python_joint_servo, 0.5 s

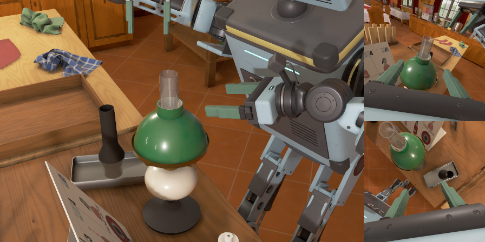R joints 137 50 -62 116 -63 106 -150, 378 -196 434, 21 22 -95, 72 -69 0, 72. L joints 119 67 -78 140 -91 25 -165, 400 78 372, 36 -90 -26, -93 -37 0, 88. Torso joints 423. Base. Camera 960 622 825, -54 -64 -54, -77 64 0
right.servo_j([2.398, 0.871, -1.079, 2.027, -1.091, 1.848, -2.611])
right.gripper.move(0.072)
left.servo_j([2.073, 1.171, -1.359, 2.446, -1.591, 0.429, -2.884])
left.gripper.move(0.088)
torso.move(0.423)
base.move(0.000, 0.000, 0.000)

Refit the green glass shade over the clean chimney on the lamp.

finish()
